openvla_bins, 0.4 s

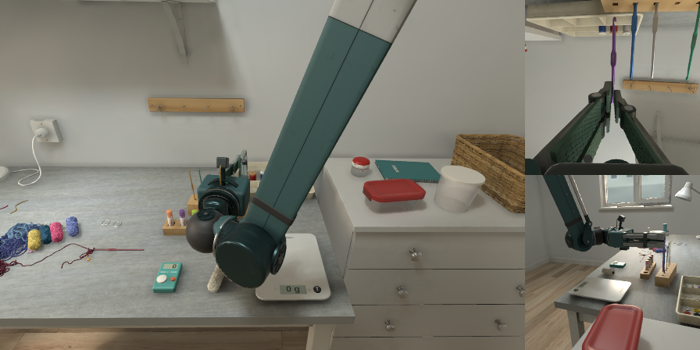R -63 -37 823, 14 -48 87, -99 -9 12, 5. Camera 560, 1 -88 -48

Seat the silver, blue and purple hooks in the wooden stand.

128 131 131 128 128 128 0
